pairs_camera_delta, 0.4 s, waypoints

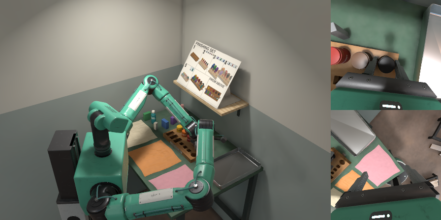R 191 256 1554, 1 84 54, 5 54 -84, 110. L 236 245 1979, 36 65 67, 54 43 -72, 50. Base. Camera 1321, -1 -84 -54

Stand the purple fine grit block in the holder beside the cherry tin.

R: position x=+0 y=+0 z=+0 rotation rx=+0.1 ry=+0.0 rz=+0.0 | L: position x=-6 y=-48 z=-16 rotation rx=+0.0 ry=-0.3 rz=+0.0 | base forward=+0 left=+0 turn_left=+0.0
